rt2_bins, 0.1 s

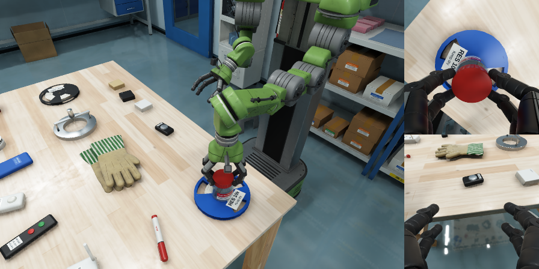R 439 -78 101, 79 -6 -62, -10 -99 -3, 100, tips 19 -58 147, 18 58 146, -18 58 147, -18 -58 147. L 669 285 90, 0 0 -100, 75 -66 0, 50, tips 19 33 146, 18 -33 146, -18 -33 146, -18 33 146. Camera 1044 635 694, -49 -58 -65, -77 64 0

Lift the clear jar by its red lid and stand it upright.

0 128 128 128 128 128 128 52 128 128 128 128 128 128 128 128 128 128 128 128 128 128 128 128 128 128 149 128 129 128 128 127 128 128 127 128 128 130 128
